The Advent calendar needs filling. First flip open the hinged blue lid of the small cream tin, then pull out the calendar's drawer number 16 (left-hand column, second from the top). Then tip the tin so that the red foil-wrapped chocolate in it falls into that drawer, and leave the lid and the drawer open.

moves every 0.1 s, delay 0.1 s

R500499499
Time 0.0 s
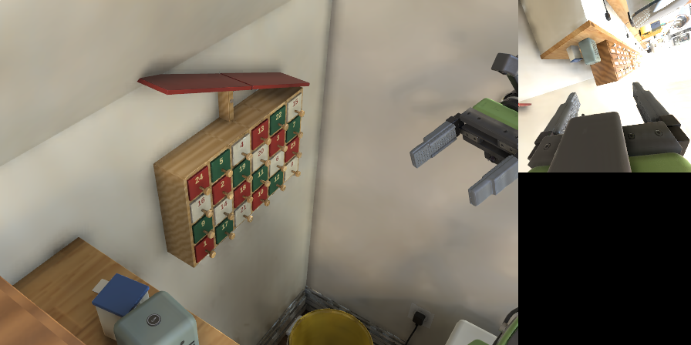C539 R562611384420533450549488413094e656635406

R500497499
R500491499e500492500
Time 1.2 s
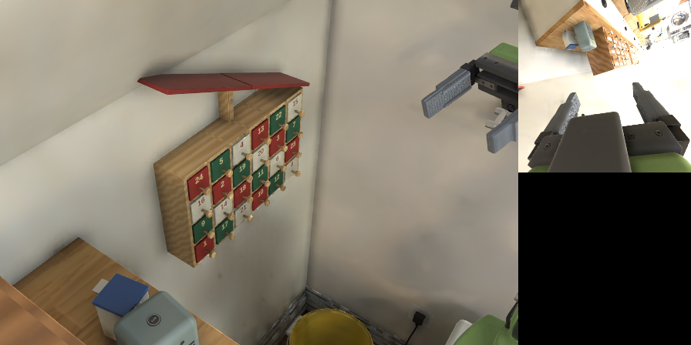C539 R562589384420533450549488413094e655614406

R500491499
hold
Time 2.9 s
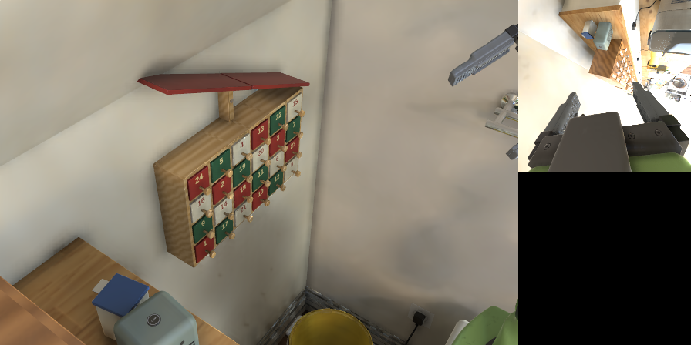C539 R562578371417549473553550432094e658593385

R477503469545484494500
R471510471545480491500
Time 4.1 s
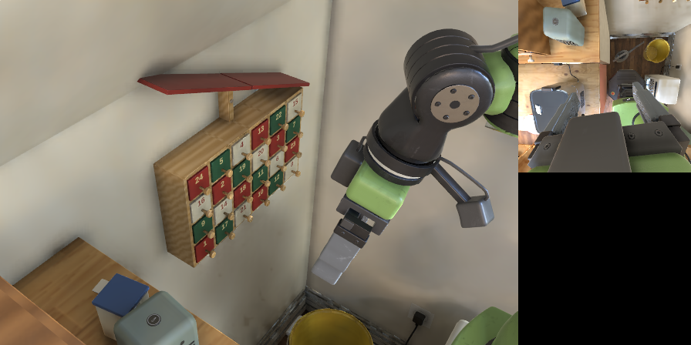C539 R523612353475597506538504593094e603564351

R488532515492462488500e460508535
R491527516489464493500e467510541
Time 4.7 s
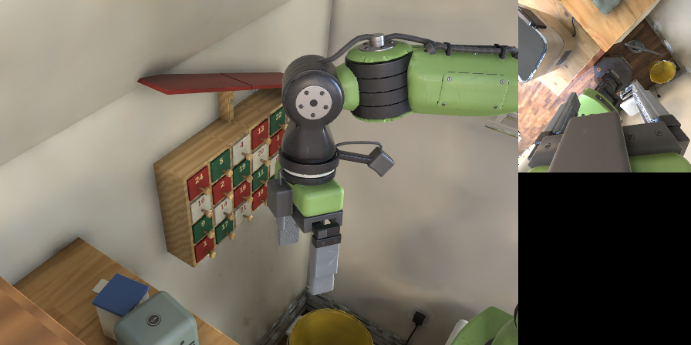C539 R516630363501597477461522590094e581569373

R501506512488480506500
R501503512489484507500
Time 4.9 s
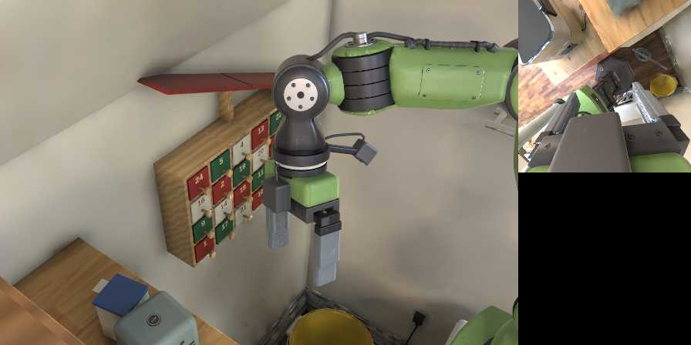C539 R515632366503595468445528579094e579572381

R502501511491487506500
R502500508493491505500
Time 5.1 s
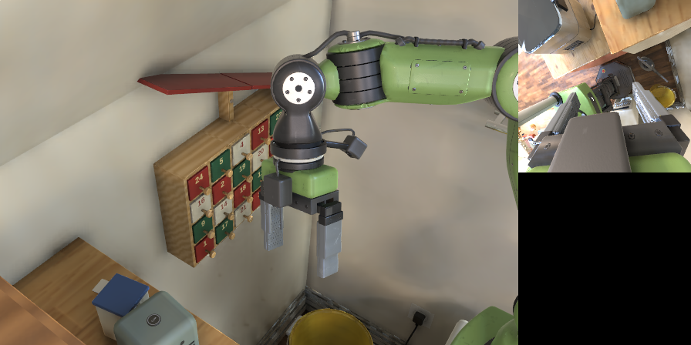C539 R515634369503591459433532567094e578576389

R502499505496494504500
R502499502498497502500
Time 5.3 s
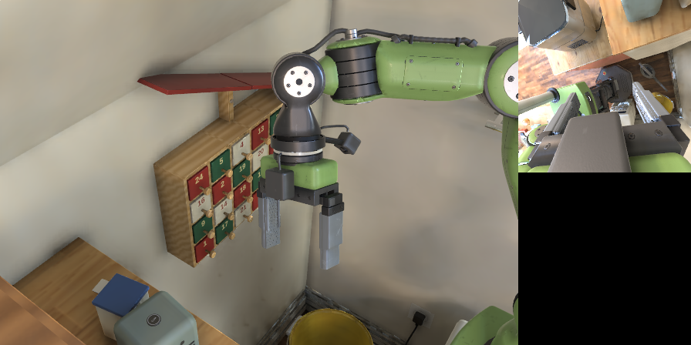C539 R515634371503590456429533562094e578576390

hold
hold
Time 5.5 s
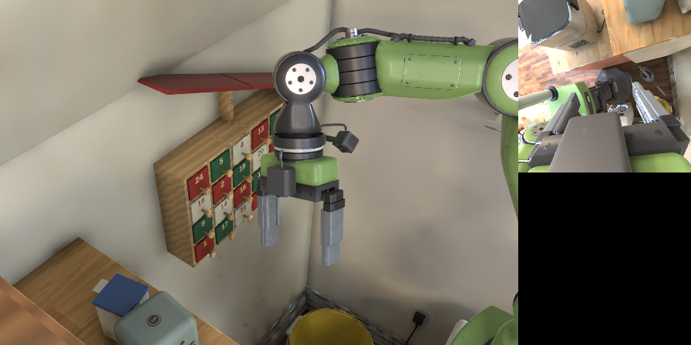C539 R515634371502589455426532559094e579577391

hold
hold
hold
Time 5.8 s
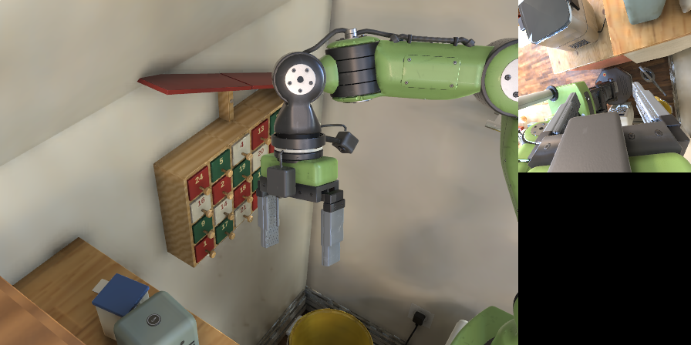C539 R515634371502589454426532559094e579577391

R503498500
R503497500
hold
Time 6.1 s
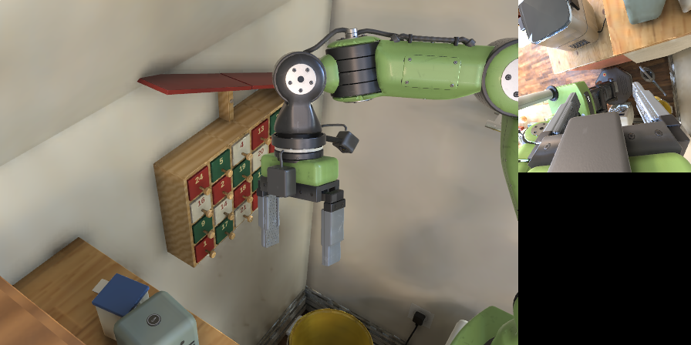C539 R516634371502589454426532560094e579577391

hold
hold
R492503502498500504460
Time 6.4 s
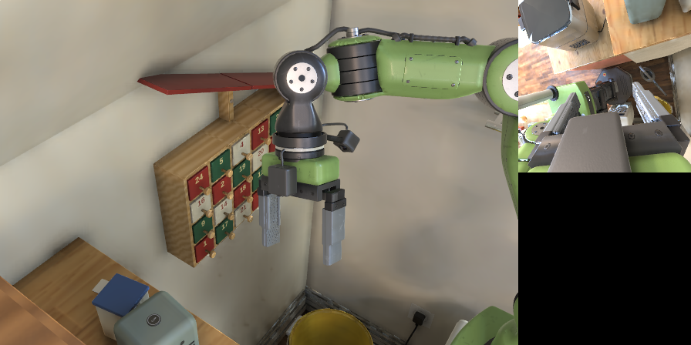C539 R516633371502589454426532559094e579577391

R480508505496501507460
R468513508493502511460
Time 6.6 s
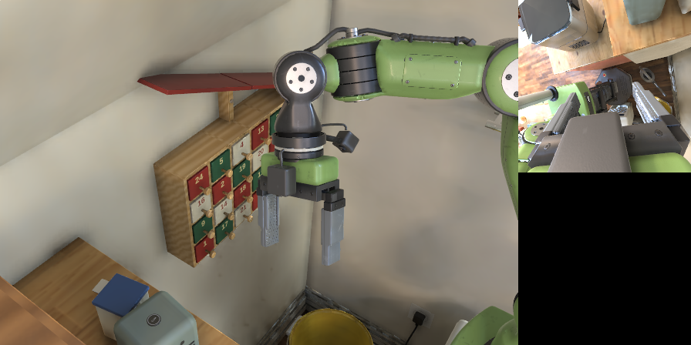C539 R514634371501589454426532559094e579578392

R459516510491503514460
R456518510490503516460
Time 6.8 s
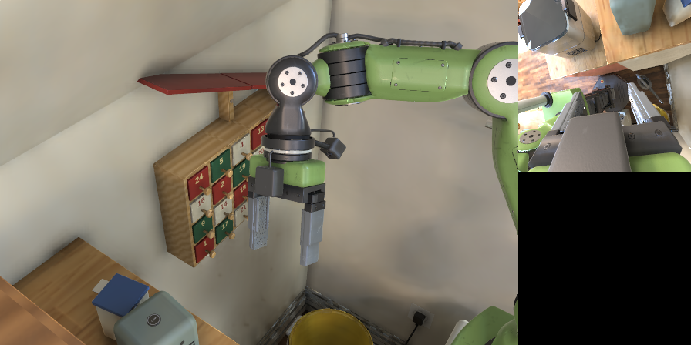C539 R505638373492585448424528558064e574583398

R455518510491503517460e484530526
R455517511491504517460
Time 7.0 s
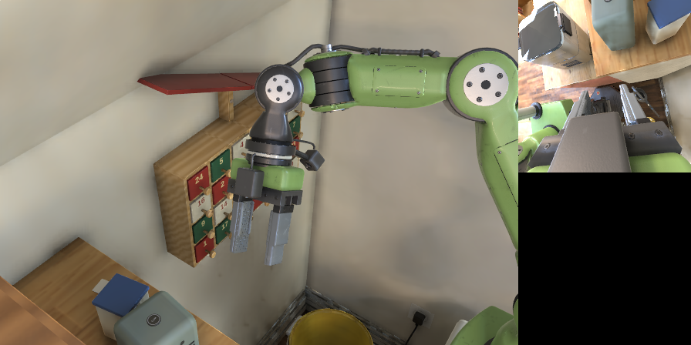C539 R498641375484581444423525558046e572586400

R455516511491504517469
R455516511490504517500
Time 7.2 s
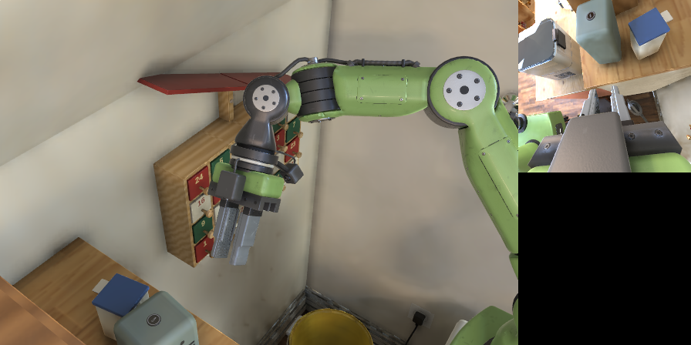C539 R488645377474575439421520558017e568593406

R454516511490503516500
R454517512490503516500
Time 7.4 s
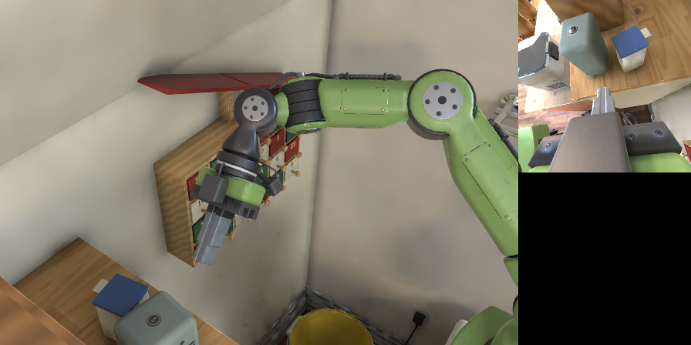C539 R476649380462564433421514559000e561606411

R455516511491504517500
R456515511491504517500
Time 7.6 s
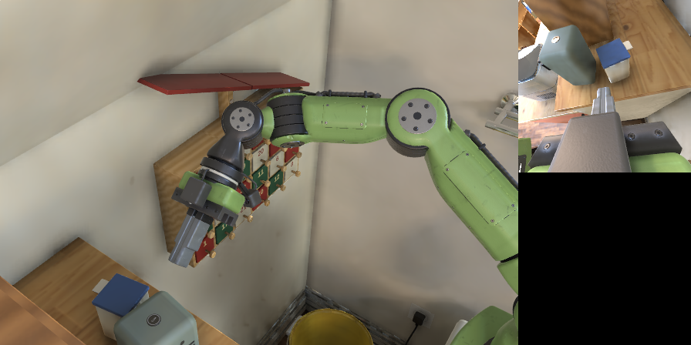C539 R469652382456557431420511559000e558611412

R459513510491503516500
R469511508493503512500
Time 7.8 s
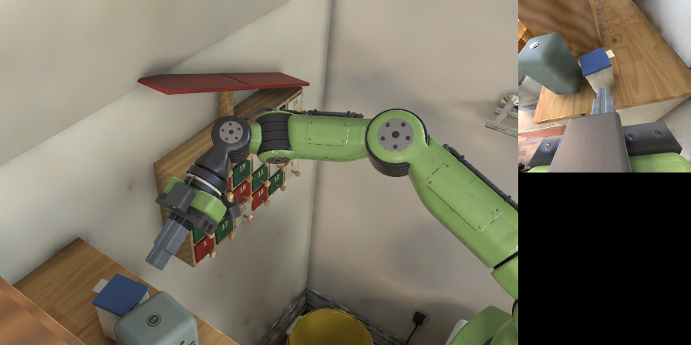C539 R457657384447544428421504561000e550628412

R479507506495503508500
R491502503
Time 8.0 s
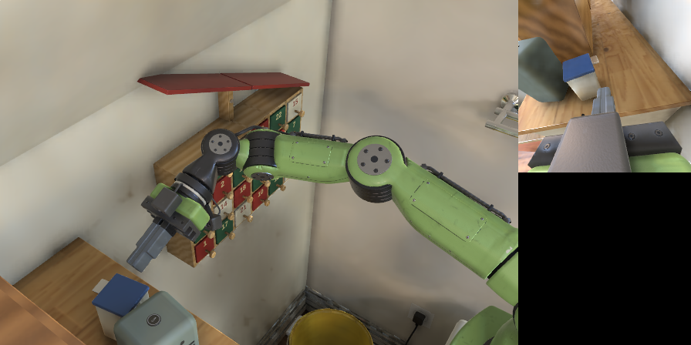C539 R451659386443537427422501562000e546635410

R498499501499501502500
R502497501500500501500
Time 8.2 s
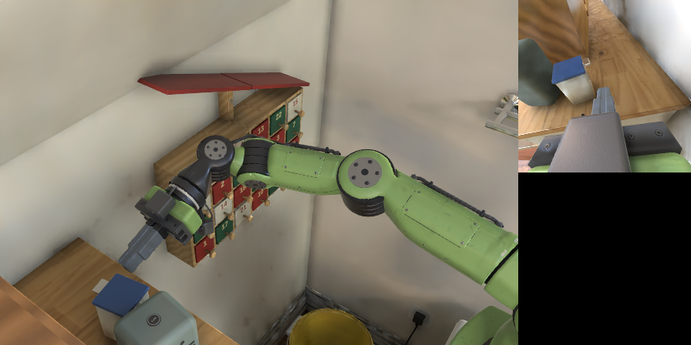C539 R449660386441535427422501563000e545636410

hold
R502499500
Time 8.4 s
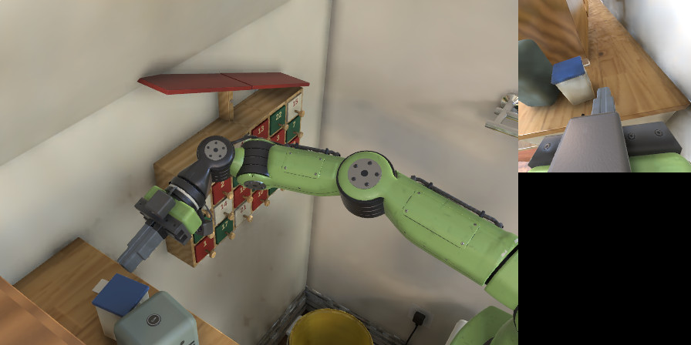C539 R449659386441534427422500563000e545636409

R501500498
R499502492500499500500
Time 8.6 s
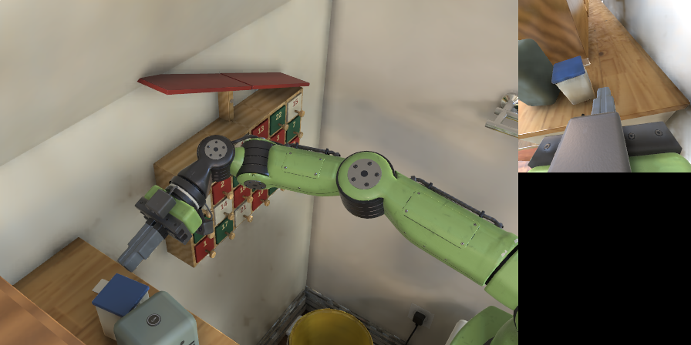C539 R449660386441534427422500563000e545637409

R496504485500498500500
R493506479500497500500
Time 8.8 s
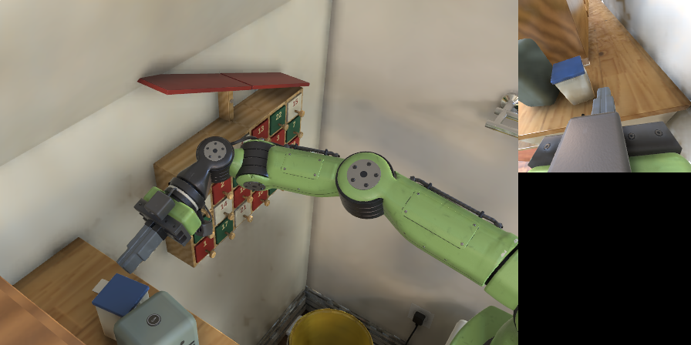C539 R448660384442534426421500562000e544637408

R492506477500497500500
R492503480
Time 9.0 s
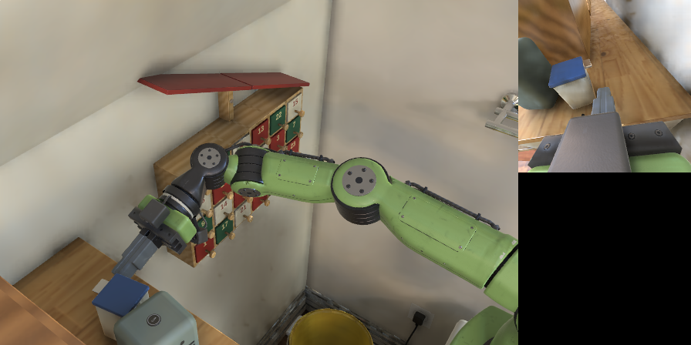C539 R446662380444534425420500560000e541639404

R494497485500499501500
R499477492
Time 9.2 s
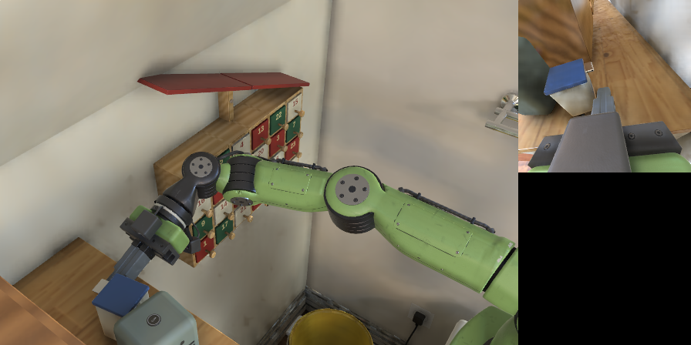C539 R444663376445534424419500559000e539640402

R505458497500499500500
R512455497502497499500
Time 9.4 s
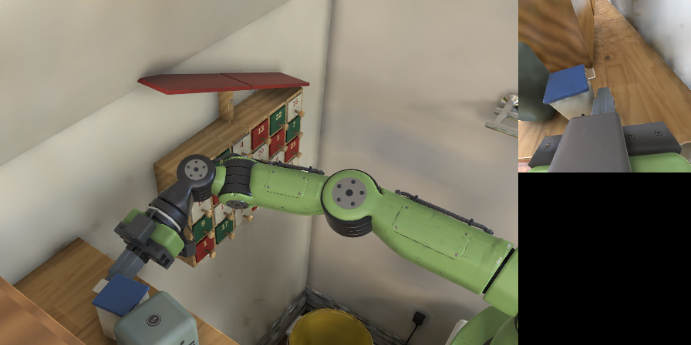C539 R443660375445534424419500559000e539638402

R518463493503493498500
R523472488505490497500
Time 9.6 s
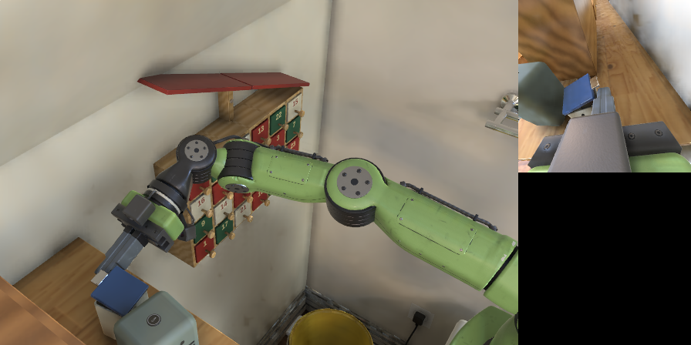C539 R446648374447536423417500556000e539630401

R526477486506489496500
R527481486506488496500
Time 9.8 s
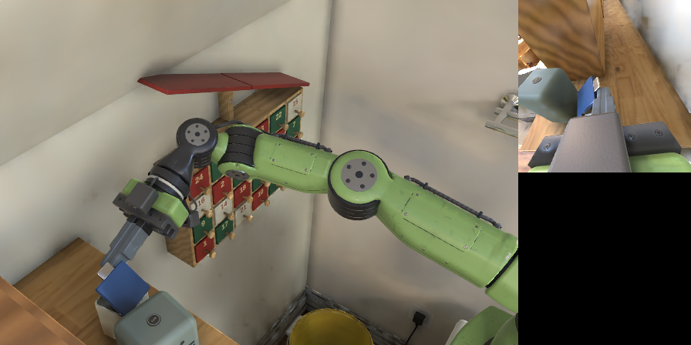C539 R449644372452539421414500552000e540628400

R527484487506488497500
R523489488505489498500
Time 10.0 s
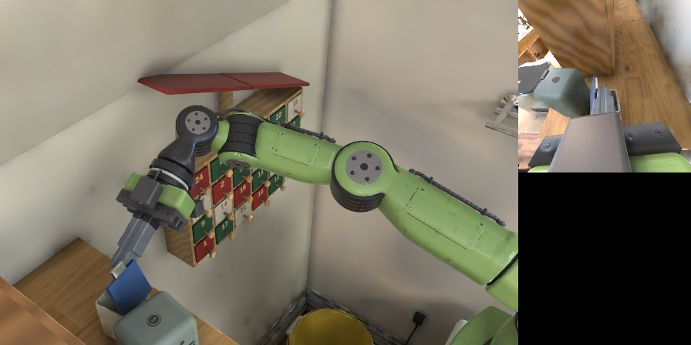C539 R454640369460544420410500545000e540624399

R519493491504491498500
R512496495503494499500
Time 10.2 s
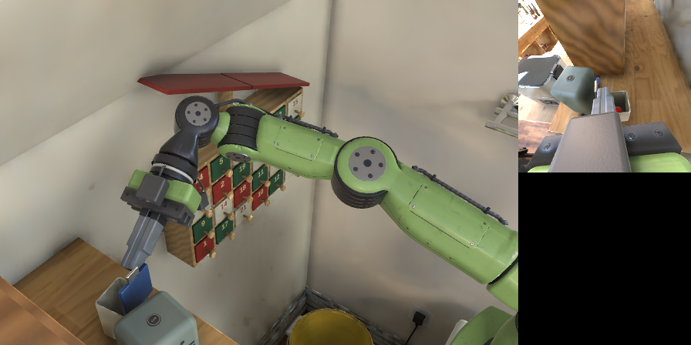C539 R460638366469548418407500536000e540620398

hold
hold
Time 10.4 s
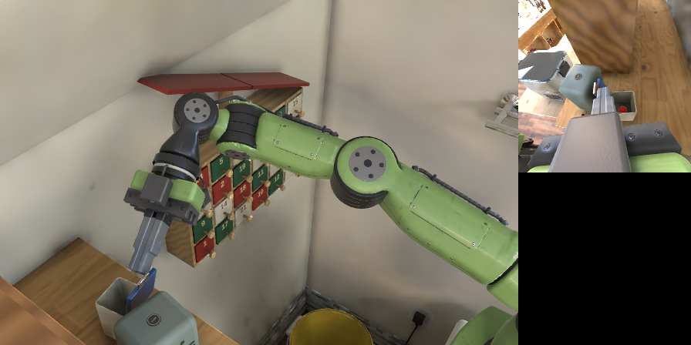C539 R461637366472550418406500533000e540620397

R503499500
hold
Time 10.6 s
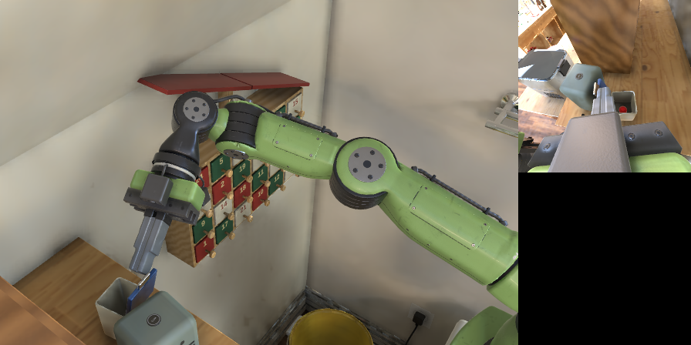C539 R461637365472550418405500532000e540620397

hold
hold
